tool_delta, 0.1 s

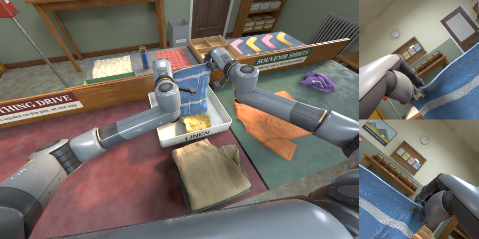R 128 357 588, -25 70 67, -29 -72 63, 0, tips 17 42 121, 24 56 124, 6 55 124, -13 51 121. L -64 365 527, -14 71 69, 18 71 -68, 0, tips 15 -39 124, 24 -51 125, 6 -52 126, -13 -48 121. Base. Head -8 53. Camera 675, 0 80 60, 100 0 0

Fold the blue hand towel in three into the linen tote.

R500497515501500500500t504523488i499485494m500491496r500500500 L498503515499500500500t507464482i498521490m500512494r500500500 B500500500 E499500
